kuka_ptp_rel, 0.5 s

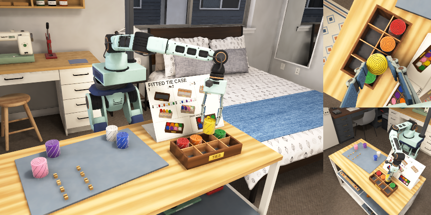R joints 6 78 75 62 -85 85 103, 667 203 933, 16 -18 -97, -75 -66 0, 54. Torso joints 396. Base. Camera 1470 -558 1474, -77 48 -42, 51 86 4

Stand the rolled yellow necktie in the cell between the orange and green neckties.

PTP_REL {A1 -0.52, A2 2.37, A3 -2.46, A4 -0.19, A5 -0.83, A6 -3.15, A7 0.76}
GRIP(44.3)
